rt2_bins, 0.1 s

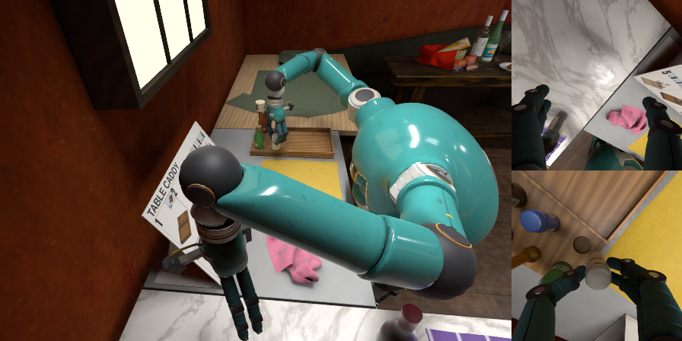R 403 -283 90, -1 2 -100, -58 81 2, 25, tips 0 -21 145, 12 22 146, -12 21 147. L 498 468 267, 0 -1 -100, 47 -88 1, 126, tips 0 75 145, 12 -74 147, -12 -74 147. Base. Camera 431 733 711, 5 -79 -61, -100 -3 -4

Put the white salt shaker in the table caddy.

0 128 120 127 128 128 128 233 128 128 128 128 128 128 128 128 128 128 128 128 128 128 128 0 128 128 128 128 128 128 128 128 128 128 128 128
